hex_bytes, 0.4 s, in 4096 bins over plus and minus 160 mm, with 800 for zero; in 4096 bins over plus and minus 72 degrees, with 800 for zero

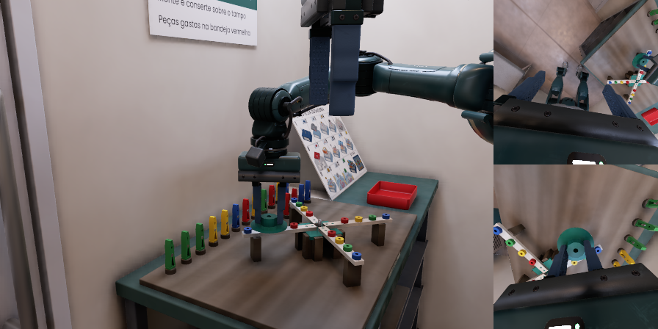R 40 265 694, 0 100 0, -99 0 11, 30. L 82 25 398, 0 100 0, 1 0 100, 110. Base. Camera 387, 0 23 97, 100 1 0

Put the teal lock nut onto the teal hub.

6285AF7F68017F34C8FFB800800800800800800000800800800
